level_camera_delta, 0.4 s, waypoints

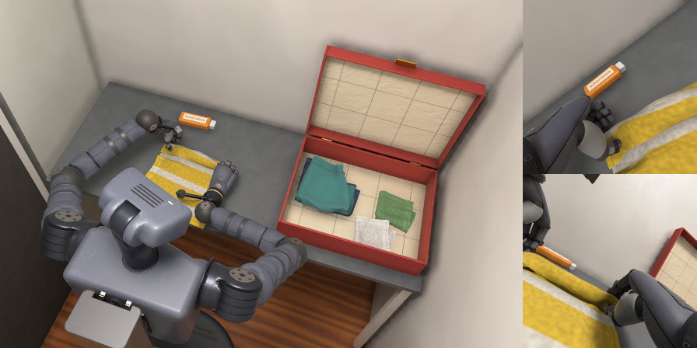R -33 1453 963, 17 72 68, 29 -69 66, 1, tips 16 41 123, 20 59 126, 5 55 126, -13 49 122, -27 51 109. L -223 1463 1078, 6 98 -17, -35 -14 -93, 32, tips 15 -23 124, 21 -71 125, 4 -70 125, -13 -71 122, -27 -72 109. Base. Camera 1484, 6 83 55, 100 -7 0

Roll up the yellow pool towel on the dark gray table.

R500500501499500500499t503527486i500480492m500491496r500501500l500500500 L500505499493500501488t500496500i500509500m500507500r500508500l500506500 B500500500
